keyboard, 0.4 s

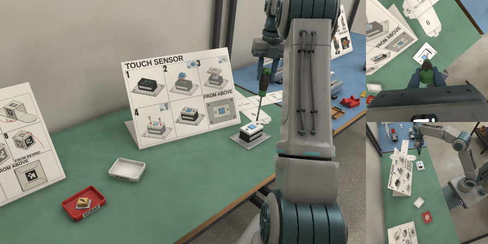R 282 398 902, -2 100 -4, 100 2 -7, 31. Base. Camera 636, 1 54 84, 100 -2 0

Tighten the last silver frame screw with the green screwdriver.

> a1 r2 i1 q46 x6
